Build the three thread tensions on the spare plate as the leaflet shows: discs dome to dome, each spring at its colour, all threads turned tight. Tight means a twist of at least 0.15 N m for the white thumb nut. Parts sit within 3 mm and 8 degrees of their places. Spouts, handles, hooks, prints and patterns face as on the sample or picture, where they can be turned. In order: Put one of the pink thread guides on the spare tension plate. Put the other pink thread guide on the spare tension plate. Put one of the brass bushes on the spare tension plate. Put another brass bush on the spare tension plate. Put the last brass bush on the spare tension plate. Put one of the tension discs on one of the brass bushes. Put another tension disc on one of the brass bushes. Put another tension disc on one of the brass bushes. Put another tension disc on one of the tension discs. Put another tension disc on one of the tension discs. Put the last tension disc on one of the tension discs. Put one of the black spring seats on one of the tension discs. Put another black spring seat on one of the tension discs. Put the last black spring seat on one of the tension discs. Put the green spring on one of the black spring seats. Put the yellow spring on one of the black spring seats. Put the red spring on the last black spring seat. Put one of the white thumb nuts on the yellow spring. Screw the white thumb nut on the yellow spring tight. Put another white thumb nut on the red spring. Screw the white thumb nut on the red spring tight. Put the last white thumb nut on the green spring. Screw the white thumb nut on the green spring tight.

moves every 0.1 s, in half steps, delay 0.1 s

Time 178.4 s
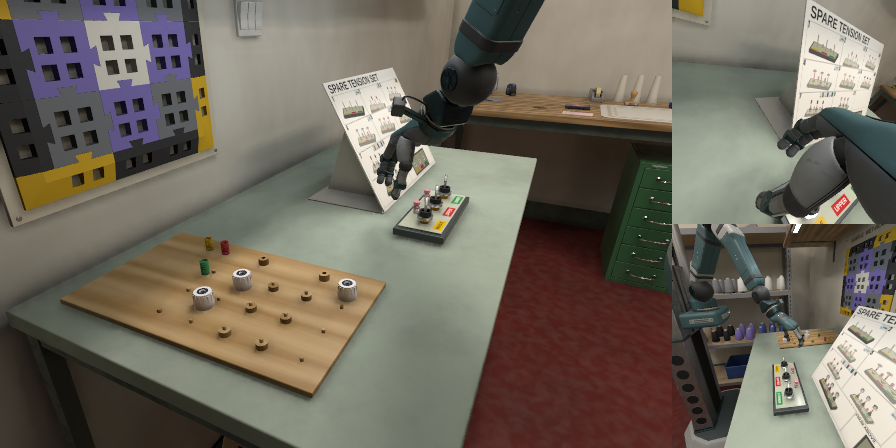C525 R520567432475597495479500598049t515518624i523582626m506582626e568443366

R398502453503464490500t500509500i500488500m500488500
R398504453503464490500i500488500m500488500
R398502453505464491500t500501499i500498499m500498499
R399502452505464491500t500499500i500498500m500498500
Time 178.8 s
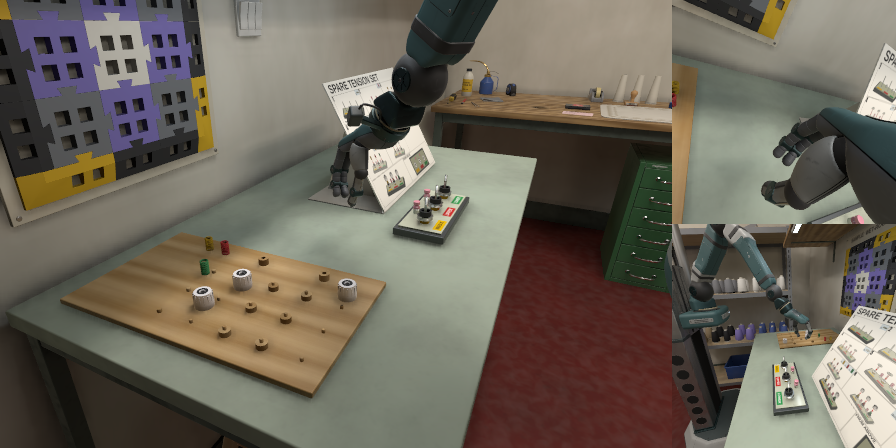C525 R500567423485599492454500589028t515526624i523569625m506569625e559446363

R400502450505464491500t501500500i500498500m500498500
R399502452506466492500t501505499i500495499m500495499
R399502452506466492500t500500501i500499500m500498500
R400504450506468492500t500501500i500499500m500499500
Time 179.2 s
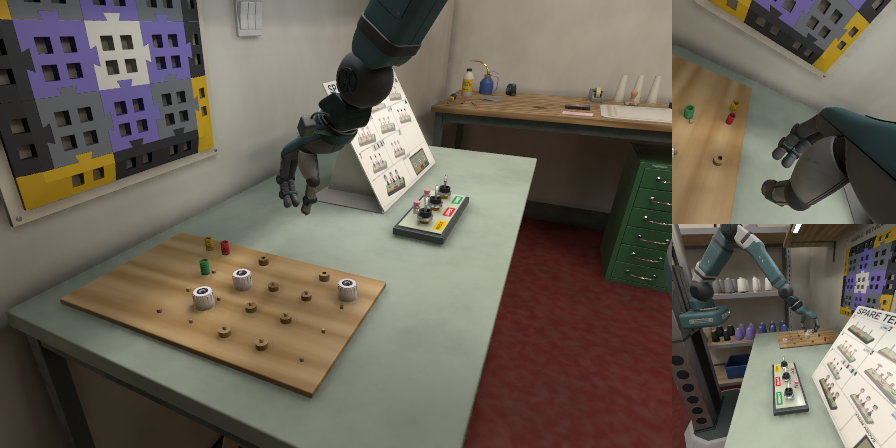C525 R479568414493600494433500574024t516527624i523566625m506566625e549450360

R400504450507468495500t500499501i500501501
R402502451506470497500t500503500i500499500m500498500
R403504452506472497500t500501500m500499500
R413522455506476497500m500501500
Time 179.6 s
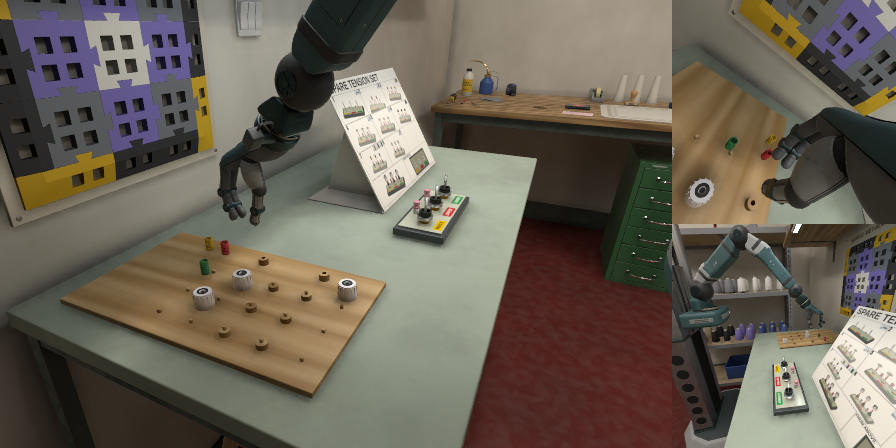C525 R459569404499600498418500558023t516528625i523566625m506565625e540456356

R429546463505480498500m500501500
R454552476503488499500
R479542489
R494524495
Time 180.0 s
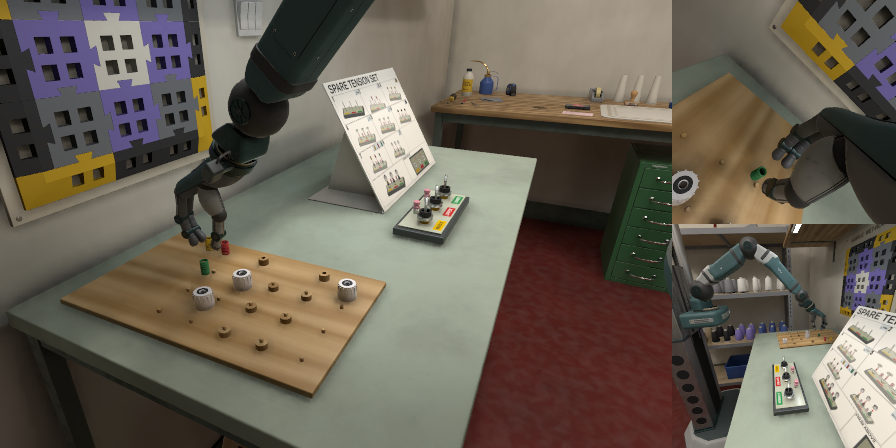C525 R449578399501600500413501549023t515528624i523566625m506566625e532465356

hold
hold
hold
R498508504
R493516505
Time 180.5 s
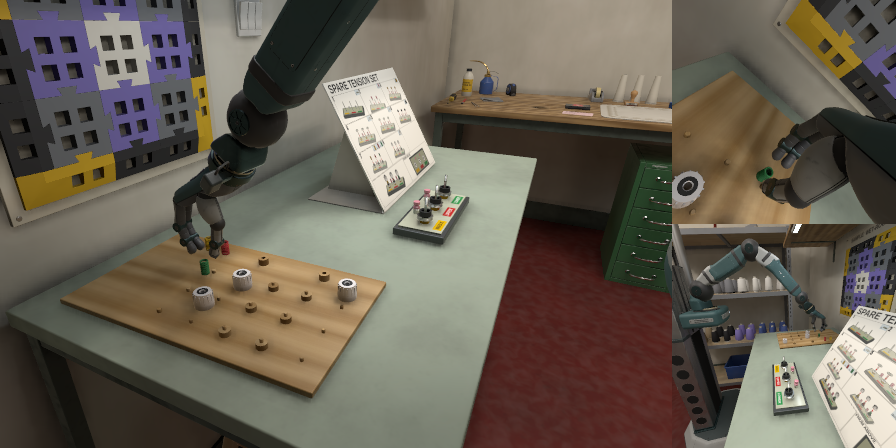C525 R449579399500600500413500549023t515528624i523566625m506566625e531466356

R493526505
R494528503
R496524503
R499518502
